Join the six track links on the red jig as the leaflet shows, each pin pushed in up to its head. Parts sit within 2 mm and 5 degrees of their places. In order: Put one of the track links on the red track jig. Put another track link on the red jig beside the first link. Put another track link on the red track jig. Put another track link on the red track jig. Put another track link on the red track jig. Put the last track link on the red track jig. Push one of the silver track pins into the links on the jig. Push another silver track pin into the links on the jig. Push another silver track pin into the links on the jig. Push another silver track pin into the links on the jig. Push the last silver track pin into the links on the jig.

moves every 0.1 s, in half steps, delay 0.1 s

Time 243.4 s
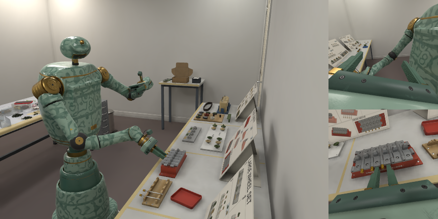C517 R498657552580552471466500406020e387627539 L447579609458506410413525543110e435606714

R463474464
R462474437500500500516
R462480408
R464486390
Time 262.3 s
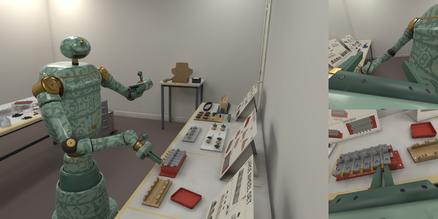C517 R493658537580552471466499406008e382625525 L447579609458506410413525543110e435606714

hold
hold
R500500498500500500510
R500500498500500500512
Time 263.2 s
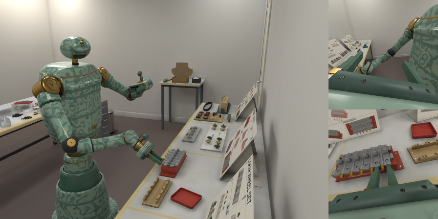C517 R493658537580552471466499406020e383625525 L447579609458506410413525543110e435606714

R470466516500500502500
R466446526501500504500
R466430534502500509540
R471424541506500511540e505508526
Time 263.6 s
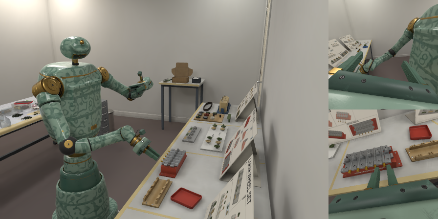C517 R488651541579554471466499406020e379626524 L447579609458506410413525543110e435606714

R473428541506500511540
R478448536504500509540
R485468523503502507540
R494486511501502504514
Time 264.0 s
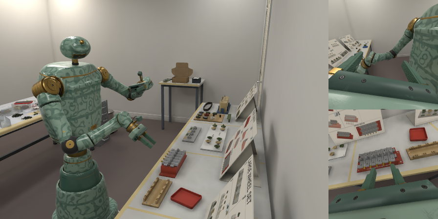C517 R482638548575560473466500406056e381628530 L446579609458506410413525543110e435606714

hold
hold
hold
hold
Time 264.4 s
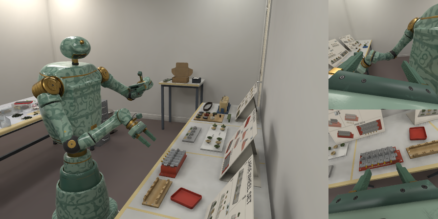C517 R481636550574562473466500406070e382628532 L447579609458506410413525543110e435606714

hold
hold
hold
hold
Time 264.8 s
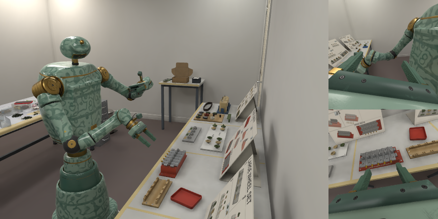C517 R481636550574562473466500406070e382628532 L446579609458506410413525543110e435606714

hold
hold
hold
hold
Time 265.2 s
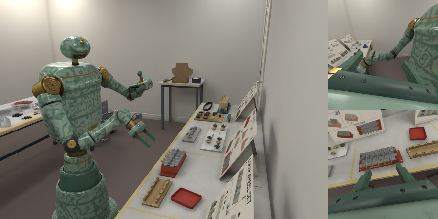C517 R481636550574562473466500406070e382628532 L446579609458506410413525543110e435606714

done
